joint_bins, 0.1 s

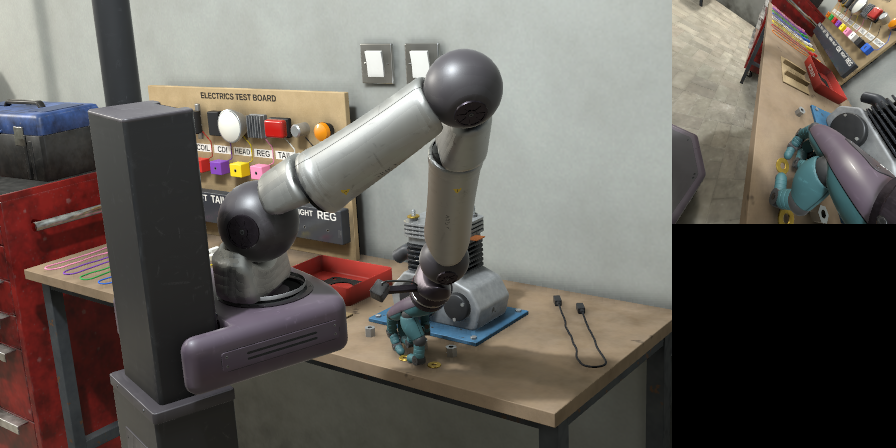R joints 52 59 42 128 4 12 -109, 344 55 796, 0 0 -100, 14 99 0, 11, tips 18 27 107, 18 64 108, 7 43 74, -10 40 66, -21 39 60. Torso joints 696. Base. Camera -523 -1169 1451, 50 82 -26, 84 -54 -7

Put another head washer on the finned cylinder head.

128 128 128 128 128 128 128 21 128 130 128 129 127 128 128 128 128 128 128 128 128 128 128 128 128 128 128
